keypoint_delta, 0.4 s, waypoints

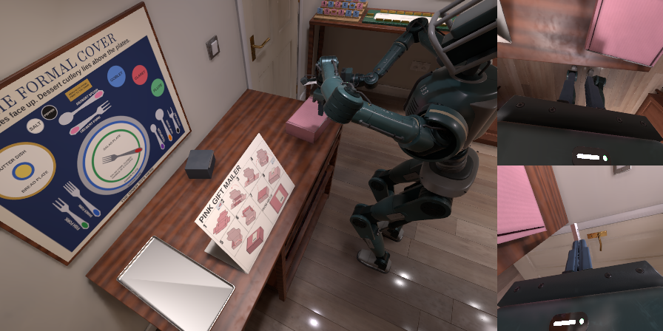R 302 808 1218, -91 13 40, -11 -99 8, 0. L 225 754 917, 0 100 0, 59 0 81, 20. Base. Camera 978, -9 76 65, 99 11 0

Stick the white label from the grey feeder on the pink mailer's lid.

R479530386499505497498496498 L460516587 B500500499
